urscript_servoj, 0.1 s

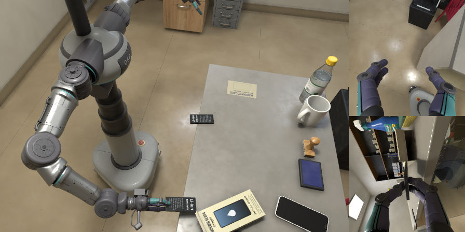R joints 84 93 61 85 47 -33 37, 369 -438 905, 95 24 -17, -17 -5 -98, 0, tips 0 -5 95, 8 6 96, -8 5 96. L joints 132 97 71 113 74 83 -56, 319 422 1013, 55 20 -81, 34 -94 0, 60, tips 0 36 96, 8 -35 97, -8 -35 97. Torso joints 292. Camera 438 -677 1654, -12 59 -80, 98 21 0
servoj([1.4599, 1.6182, 1.0701, 1.4776, 0.8269, -0.5744, 0.6427]) # right
rq_move(255) # right
set_thumb([0.000, -0.005, 0.095]) # right
set_index([0.008, 0.006, 0.096]) # right
set_middle([-0.008, 0.005, 0.096]) # right
servoj([2.3075, 1.6903, 1.2354, 1.9678, 1.2840, 1.4546, -0.9712]) # left
rq_move(72) # left
set_thumb([0.000, 0.036, 0.096]) # left
set_index([0.008, -0.035, 0.097]) # left
set_middle([-0.008, -0.035, 0.097]) # left
set_torso([0.292])

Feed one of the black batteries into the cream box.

servoj([1.4536, 1.5937, 1.1068, 1.3155, 0.5100, -0.6191, 0.9717]) # right
set_thumb([0.000, 0.012, 0.085]) # right
set_index([0.008, -0.008, 0.089]) # right
set_middle([-0.008, -0.009, 0.089]) # right
rq_move(71) # left
set_thumb([0.000, 0.035, 0.096]) # left
